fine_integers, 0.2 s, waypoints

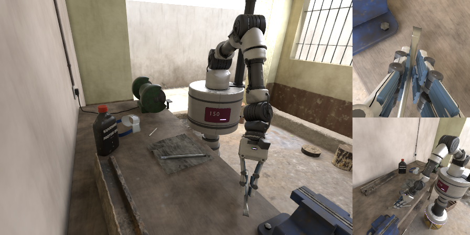R 687 20 946, 58 -17 -79, -28 -96 1, 11. Camera 1143 -193 1392, -91 -4 -41, -5 100 2
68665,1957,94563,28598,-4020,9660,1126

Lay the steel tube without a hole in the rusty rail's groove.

68470,-2538,96863,28734,-3386,9123,0
